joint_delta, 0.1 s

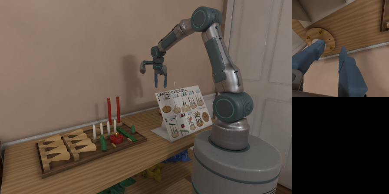R joints -3 19 98 -12 50 43, 614 -5 273, 23 -15 -96, 54 84 0, 44. Torso joints 154. Base. Camera -388 686 507, 83 -49 -25, -51 -86 0

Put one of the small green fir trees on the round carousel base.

R426502521454510691500 B500500500
